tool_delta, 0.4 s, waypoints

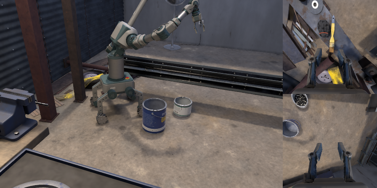R 480 504 2002, 32 94 -12, 90 -34 -28, 46. L -218 1114 3095, 8 99 14, 29 11 -95, 46. Base. Camera 1485, 0 48 88, 100 -1 0

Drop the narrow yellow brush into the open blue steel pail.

R500500500 L481512636500500500500 B500500500
